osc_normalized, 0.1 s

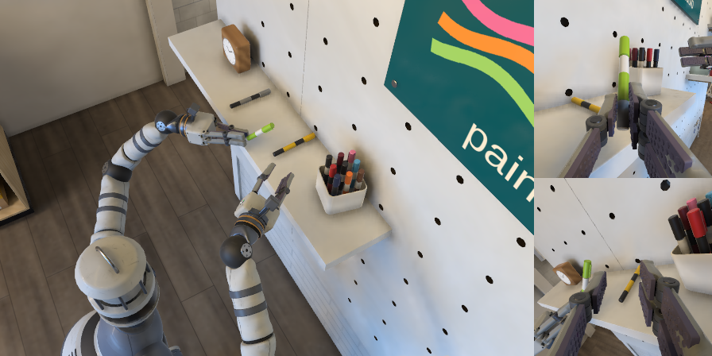R 478 33 1369, 79 61 -10, 49 -71 -50, 36. L 486 243 1299, 64 -75 13, -76 -64 4, 12. Camera 118 -564 2330, 28 51 -81, 87 -49 0

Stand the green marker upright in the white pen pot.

[0.035, 0.139, 0.013, 0.061, 0.023, 0.019, 0.40, 0.000, 0.000, 0.000, 0.000, 0.000, 0.000, 0.88]
